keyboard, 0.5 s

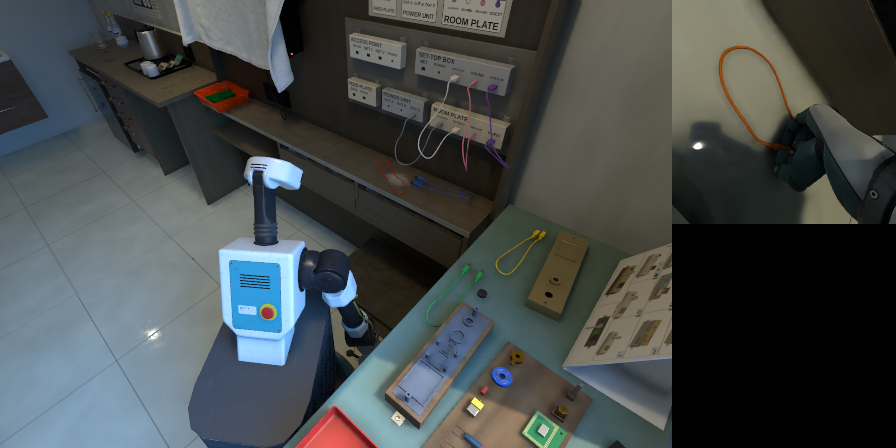R 63 1643 747, -4 97 -25, 53 23 82, 3, tips 17 32 107, 19 56 108, 6 43 74, -10 40 66, -21 39 60. Base. Camera 1643, -5 68 73, 100 7 0

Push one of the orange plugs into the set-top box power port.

> x3 thumb 1 6 -2 index 1 -2 -3 middle 0 0 -3 ring 0 0 -3 little 1 0 -3
